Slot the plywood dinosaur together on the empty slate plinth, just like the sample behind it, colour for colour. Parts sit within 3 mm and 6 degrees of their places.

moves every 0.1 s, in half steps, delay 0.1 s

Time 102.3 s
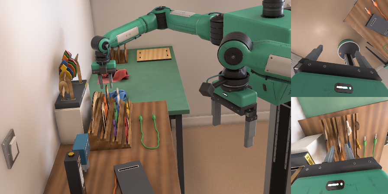C525 R443676656501600500600499500034e517608710 L546622446500600500455500589110e635587422

R502510500
hold
hold
R502498498500500500466
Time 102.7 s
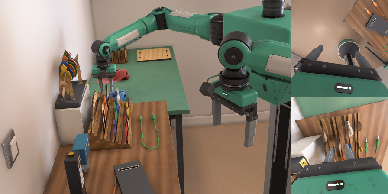C525 R443680656501600500600499500034e517609709 L546622446500600500455500589110e635587422

hold
hold
hold
R504496501
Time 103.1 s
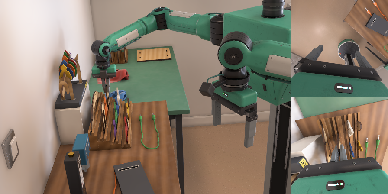C525 R443680655501600500600499500006e517609709 L546622446500600500455500589110e635587422

hold
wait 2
R504478501
R504454499
R506428489500498500500
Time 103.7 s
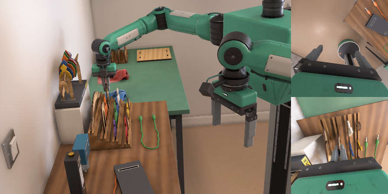C525 R443677656501600500600499500006e517609710 L546622446500600500455500589110e635587422

R508412475500492500500
R513408454500484500500
R517420432500480498500
R521434416502474498500e461484465
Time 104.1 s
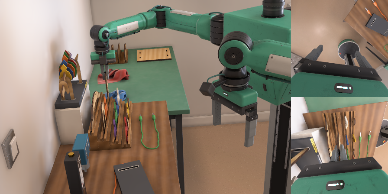C525 R445659648500600500600500508006e516607709 L546622446500600500455500589110e635587422

R525448407500470500500e460478461
R526460401500468500500e453486454
R526468399500468500500e450490447
R528476397498468500500e450488444
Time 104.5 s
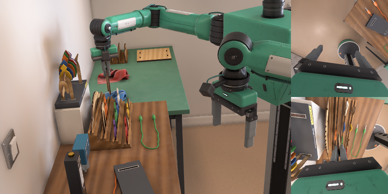C525 R449648627501600501595499531006e507603701 L546622446500600500455500589110e635587422

R529482395498466500500e453486442
R527488395500466500500
R527492395500468500500
R529496395498466500500
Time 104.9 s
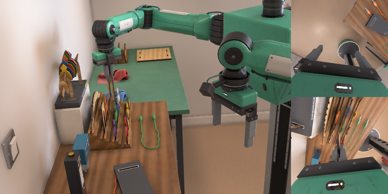C525 R455645603501600501584499554006e496600688 L546622446500600500455500589110e635586422

R526498397498466500500
R526500397500466500500e459488413
R527504395500466502500
R527506395498468502500
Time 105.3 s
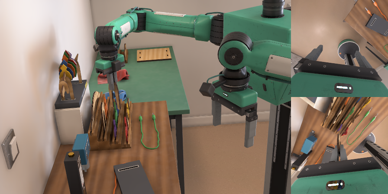C525 R460645579501600501567499574006e487599670 L546622446500600500455500589110e635587422

R529508395498468500500
R528510397500466500500
R526514397500466500500
R524516399498466500500e487502401
